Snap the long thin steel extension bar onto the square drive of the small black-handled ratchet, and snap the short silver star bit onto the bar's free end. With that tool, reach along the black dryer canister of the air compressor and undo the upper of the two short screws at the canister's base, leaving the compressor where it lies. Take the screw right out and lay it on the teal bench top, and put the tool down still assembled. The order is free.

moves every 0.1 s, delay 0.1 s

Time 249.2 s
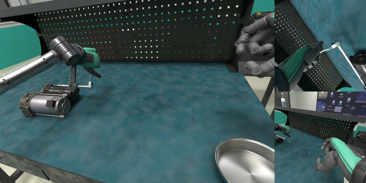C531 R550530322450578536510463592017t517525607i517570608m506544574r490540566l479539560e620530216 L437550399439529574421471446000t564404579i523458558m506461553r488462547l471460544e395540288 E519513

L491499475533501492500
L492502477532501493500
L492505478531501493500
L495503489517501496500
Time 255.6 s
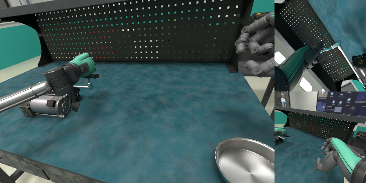C531 R550530321450578537510463592017t517525607i517570608m506544574r490540566l479539560e620530217 L436547392441509580419494441000t564404579i523458558m506461553r488462547l471460544e386543279 E519513

L500501509489500502500
L500501509489500502500
L500501510489500502500
L500501511488500502500
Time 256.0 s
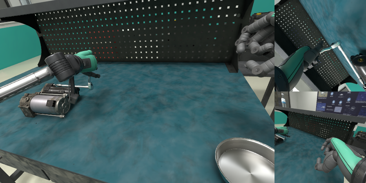C531 R550530321450578537510463592017t517525607i517570608m506544574r490540566l479539560e620530217 L437548395440520578420481443000t564404579i523458558m506461553r488462547l471460544e390541283 E519513

L502505515482499504500
L503507516479500505500
L500501504496500501500
L495494488517500495500
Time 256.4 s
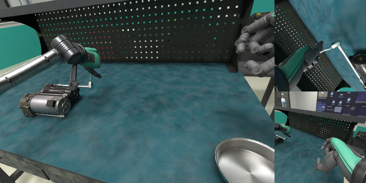C531 R550530321450578537510463592017t517525607i517570608m506544574r490540566l479539560e620530217 L438551401438535570422462450000t564404579i523458558m506461553r488462547l471460544e398539291 E519513

L491492477529501492500
L490495474532501492500
L491499475533501492500
L491501477532501492500
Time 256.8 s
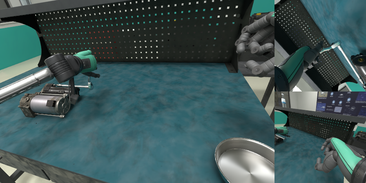C531 R550530321450578537510463592017t517525607i517570608m506544574r490540566l479539560e620531217 L436548393440514579420489441000t564404579i523458558m506461553r488462547l471460544e388543281 E519513

L491504478530501492500
L494503489
L499499507494500501500
L501497517482500504500e506494509
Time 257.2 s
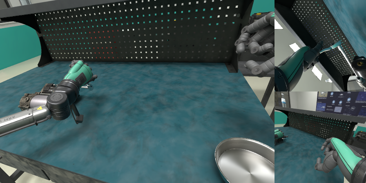C531 R550530322450578537510463592017t517525607i517570608m506544574r490540566l479539560e620531217 L434547385442490581419518444000t564404579i523458558m506461553r488462547l471460544e383545274 E519513

L501498515484500504500e506494509
L500500511487500503500e505495508
L500501509488500502500
L500501510489500502500
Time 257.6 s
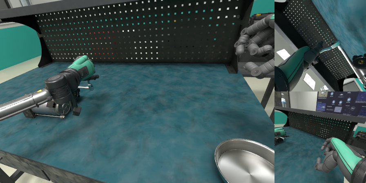C531 R550530322450578537510463592017t517525607i517570608m506544574r490540566l479539560e620531217 L436548390441504581419500441000t564404579i523458558m506461553r488462547l471460544e385544277 E519513

L500501510489501502500
L499501509489500501500
L499501509489500501500
L500501510489500502500
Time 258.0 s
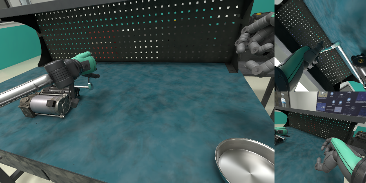C531 R550530322450578537510463592017t517525607i517570608m506544574r490540566l479539560e620531217 L436548394440514579420488442000t564404579i523458558m506461553r488462547l471460544e388542281 E519513

L500501510489500502500
L500501510488500502500
L501504514482500504500
L502506516479500504500
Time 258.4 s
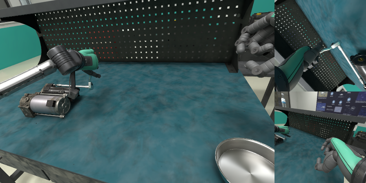C531 R550530322450578537510463592017t517525607i517570608m506544574r490540566l479539560e620531217 L437549397439525575421475444000t564404579i523458558m506461553r488462547l471460544e393541286 E519513

L500501504495500500500
L495494488517501495500
L491493477529501493500
L490495474532500492500
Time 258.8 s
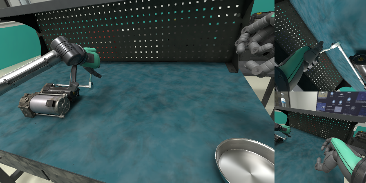C531 R550530321450578536510463593017t517525607i517570608m506544574r490540566l479539560e620530216 L437550399439528574421471446000t564404579i523458558m506461553r488462547l471460544e395540288 E519513

L490499476532501491500
L491502477531501492500
L491504478530501493500
L494503489
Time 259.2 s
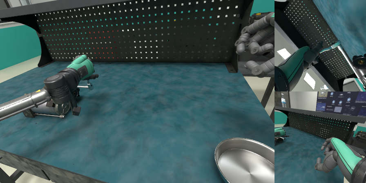C531 R550530322450578537510463592017t517525607i517570608m506544574r490540566l479539560e620531217 L435547388441498581419508441000t564404579i523458558m506461553r488462547l471460544e384544275 E519513

L498499507494500501500
L501497521477499505500e508491513
L503500526470500507500
L503502527467500507500
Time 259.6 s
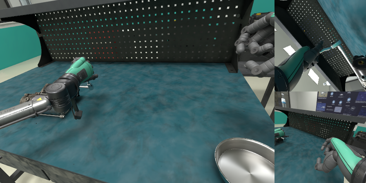C531 R550530322450578537510463592017t517525607i517570608m506544574r490540566l479539560e620531217 L435547389441499581420506441000t564404579i523458558m506461553r488462547l471460544e384544276 E519513

L504503527467500507500
L504506525468501506500
L503507519474501505500
L499501503494501501500
